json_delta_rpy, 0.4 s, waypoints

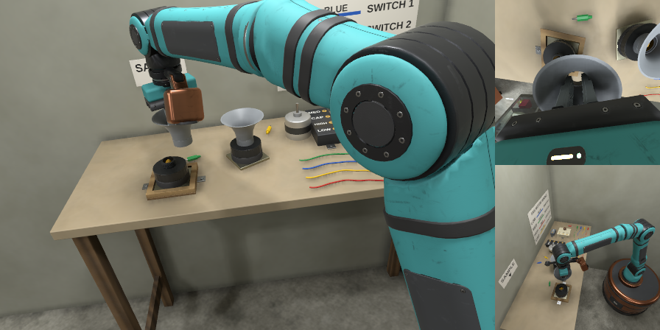R 769 312 149, 0 0 -100, 24 -97 0, 17. Camera 9 295 514, 83 -14 -55, -24 -96 -11

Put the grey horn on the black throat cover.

{"arm": {"position": {"x": 11.6, "y": 47.3, "z": -39.3}, "rotation": {"roll": 0.3, "pitch": -0.1, "yaw": 2.2}, "grip": 0.19}}
